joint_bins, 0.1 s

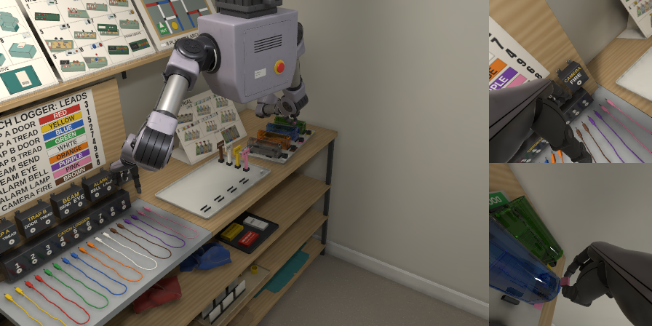R joints 6 23 59 -30 -85 77, 314 -610 113, -48 -22 -85, 12 -98 18, 3, tips 14 34 124, 22 59 125, 5 45 62, -12 43 56, -28 40 51. L joints -57 48 129 -5 -36 52, 246 377 204, 0 0 -100, -100 0 0, 96, tips 15 12 123, 26 -105 124, 5 -106 125, -16 -106 122, -40 -102 103. Torso joints 793. Base. Camera -1073 1016 1060, 65 -59 -49, -68 -73 -2

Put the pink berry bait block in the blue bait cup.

128 128 128 128 128 128 0 128 128 128 128 128 128 128 128 128 128 128 128 128 128 128 128 128 128 128 128 128 255 128 128 128 128 128 128 128 128 128 128 128 128 128 128 128 128 128 128 128
